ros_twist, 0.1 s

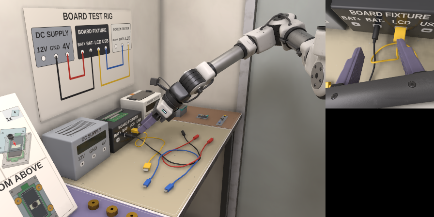R 770 86 75, 60 38 -70, 54 -84 0, 54. Base. Camera 174 731 430, 59 -74 -32, -78 -62 0

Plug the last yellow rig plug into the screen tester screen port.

twist: {linear: {x: -0.050, y: 0.049, z: -0.005}, angular: {x: 0.00, y: 0.03, z: 0.71}}
gripper: {position: 0.054}
cmd_vel: {linear: {x: 0.000, y: 0.000}, angular: {z: 0.00}}
